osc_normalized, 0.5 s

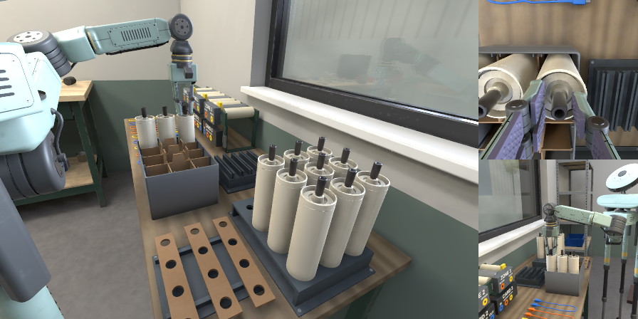R 720 -55 206, 1 1 -100, 64 -77 0, 28. Base. Camera -2 -407 403, 88 18 -44, 22 -97 5

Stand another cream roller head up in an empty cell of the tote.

[-0.012, -0.012, 0.196, 0.000, 0.000, 0.000, 0.54, 0.000, 0.000, 0.000]
